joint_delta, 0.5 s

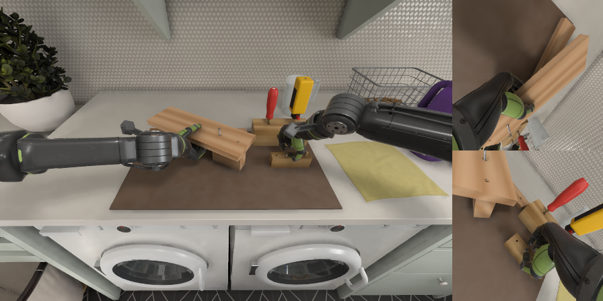R joints 102 52 -102 107 72 -57 42, 535 -187 46, 1 -1 -100, 94 34 0, 8, tips 17 31 106, 18 64 107, 6 43 74, -10 40 66, -21 39 59. L joints 97 41 -104 114 -144 56 64, 592 90 93, 90 -44 2, -11 -18 98, 12, tips 13 -32 124, 18 -60 125, 4 -58 124, -12 -55 121, -27 -56 109. Torso joints 459. Base. Head 0 41. Camera 109 0 438, 75 0 -66, 0 -100 0

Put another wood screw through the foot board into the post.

R499499500500498501502493t500505500i500495500m500500500r500500500l499500499 L501500500501499501500488t500476491i502522490m500505498r500502499l500500500 B500500500 E499500
